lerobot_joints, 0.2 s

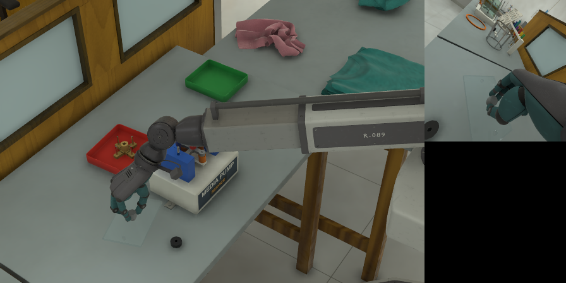R joints -27 80 194 27 -52 -48, 678 410 101, 0 0 -100, 45 89 0, 14, tips 15 32 121, 24 62 122, 6 61 122, -8 29 70, -16 30 60. Torso joints 697. Base. Camera -128 1194 1337, 43 -60 -67, -82 -57 -2
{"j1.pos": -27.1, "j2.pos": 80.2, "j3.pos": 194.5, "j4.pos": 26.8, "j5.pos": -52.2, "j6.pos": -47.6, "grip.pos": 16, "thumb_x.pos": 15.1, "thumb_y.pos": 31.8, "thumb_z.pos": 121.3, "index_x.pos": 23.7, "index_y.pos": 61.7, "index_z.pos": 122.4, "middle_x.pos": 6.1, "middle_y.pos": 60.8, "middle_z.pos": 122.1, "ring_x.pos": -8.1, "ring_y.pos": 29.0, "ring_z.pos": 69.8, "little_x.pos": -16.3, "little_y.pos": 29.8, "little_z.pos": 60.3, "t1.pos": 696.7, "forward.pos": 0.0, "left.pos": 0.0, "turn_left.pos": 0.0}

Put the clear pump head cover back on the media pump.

{"j1.pos": -25.7, "j2.pos": 84.2, "j3.pos": 175.4, "j4.pos": 25.3, "j5.pos": -55.6, "j6.pos": -45.1, "grip.pos": 0, "thumb_x.pos": 16.2, "thumb_y.pos": 44.1, "thumb_z.pos": 117.3, "index_x.pos": 22.6, "index_y.pos": 54.3, "index_z.pos": 120.5, "middle_x.pos": 6.0, "middle_y.pos": 55.8, "middle_z.pos": 120.2, "ring_x.pos": -8.1, "ring_y.pos": 28.0, "ring_z.pos": 65.8, "little_x.pos": -16.0, "little_y.pos": 29.8, "little_z.pos": 59.2, "t1.pos": 696.7, "forward.pos": 0.0, "left.pos": 0.0, "turn_left.pos": 0.0}
